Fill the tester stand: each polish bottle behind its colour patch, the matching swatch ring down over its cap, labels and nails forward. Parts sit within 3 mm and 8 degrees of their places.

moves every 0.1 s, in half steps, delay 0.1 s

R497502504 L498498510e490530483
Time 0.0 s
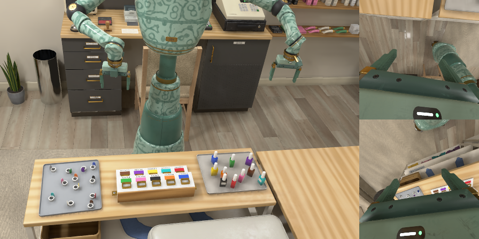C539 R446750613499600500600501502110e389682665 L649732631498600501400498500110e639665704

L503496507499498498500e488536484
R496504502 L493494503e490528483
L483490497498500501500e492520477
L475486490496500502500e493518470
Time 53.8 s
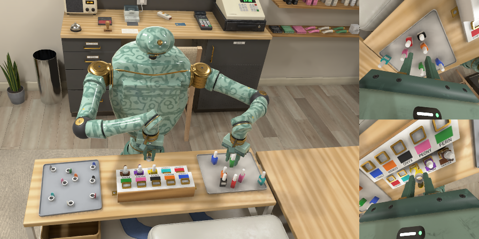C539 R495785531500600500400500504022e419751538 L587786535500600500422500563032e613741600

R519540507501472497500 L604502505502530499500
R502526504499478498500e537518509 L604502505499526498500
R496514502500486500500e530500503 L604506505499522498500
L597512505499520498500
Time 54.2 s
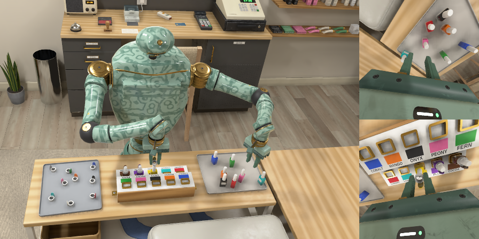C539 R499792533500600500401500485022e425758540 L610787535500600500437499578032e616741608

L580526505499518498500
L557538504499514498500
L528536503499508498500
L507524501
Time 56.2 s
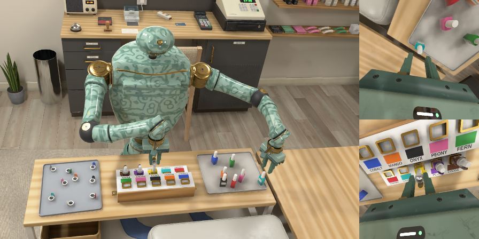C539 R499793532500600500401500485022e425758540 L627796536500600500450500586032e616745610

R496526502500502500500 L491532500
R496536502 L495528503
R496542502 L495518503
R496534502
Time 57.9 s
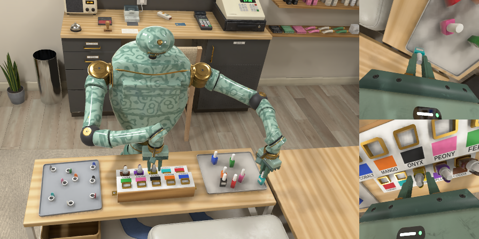C539 R499803532500600500401500487034e425766543 L625803535500600500454499589014e615748609

R497476504 L496474502499512498500
R494450501e533460485 L495448503499524498500
R480428496 L482424504500532500500
R463422491500502500500 L463414502500534500500
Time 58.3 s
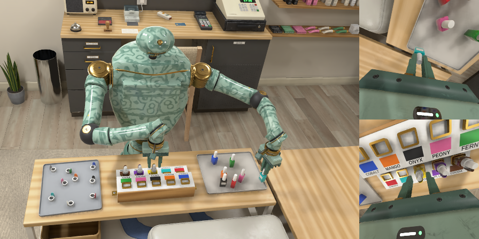C539 R498795532500600500401500487034e424761541 L624796535500600500464500593014e616746609

R435444480500504500500 L441420501500536500500
R409476470500504500500 L419436502500538500500
R395502465500506500500e443504507 L406454502501538502500
R395514465502508499500e447516514 L399468501501538502500
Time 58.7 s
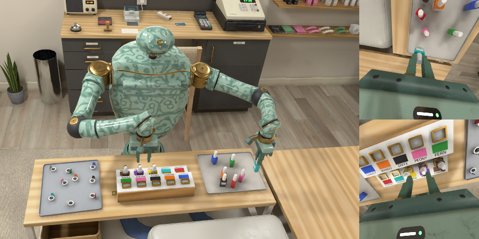C539 R484785527500600499401500489034e412751539 L611781535501600499491501600014e616741608

R394518463502508499500e450514517 L394480501501538502500
R395518465500508500500e453512518 L393486502502538499500
R395520465501508502500e460510519 L390492501502538499500
R397520464501510502500e465508519 L390496501501538502500
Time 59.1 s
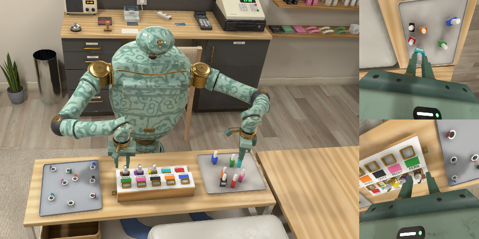C539 R462788519501600500400501495034e394756545 L590777535501600500519500598014e614740602

R397520464500510500500e469508519 L393496502501536502500
R395520465498510501500e474508519 L393498503501536502500
R395520465498510501500e477506517 L393498502500538500500
R395520465500510500500e483506515 L393498502500538500500
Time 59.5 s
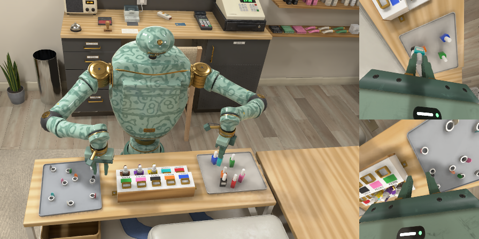C539 R440792511500600500400500503034e381759553 L568776535500600500545500589014e609740592

R397520464500510500500e490506511 L393500502501538502500
R398518466500510500500e494504507 L394500501501536502500
R398520466500510500500 L394504501498536501500
R397522464498508501500 L393508502498538501500
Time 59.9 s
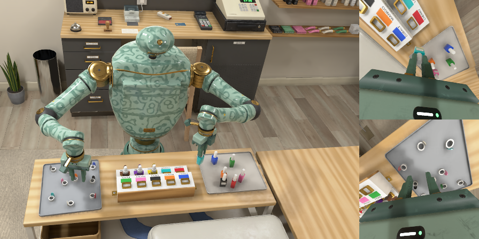C539 R419795503501600500401501510034e373761560 L546776535501600500568499573014e599741579

R397524464498508501500 L395516503501538502500
R403530468500506500500 L400526503501536502500e447546467
R424542474500506500500 L406542502500536500500e447564476
R447550481 L419556501500538500500e453570489
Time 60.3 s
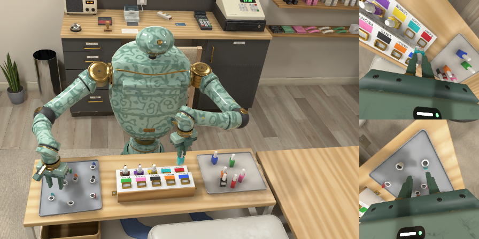C539 R397800496501600501401501515034e370762564 L525781536501600500586499551014e585744568

R471542489498502501500 L441564501498538501500e474568506
R489528496 L463566502498536501500e492568517
R500516500 L484550503498532501500
L495530503501526502500
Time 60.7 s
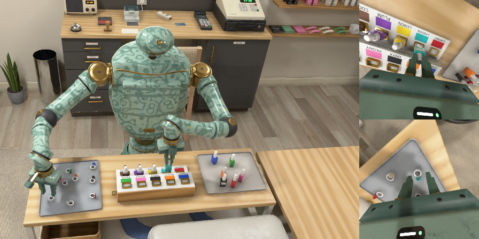C539 R392808494501600500401501517034e371766565 L514794536501600500597499526014e574756565

L496512502500516500500
hold
hold
hold
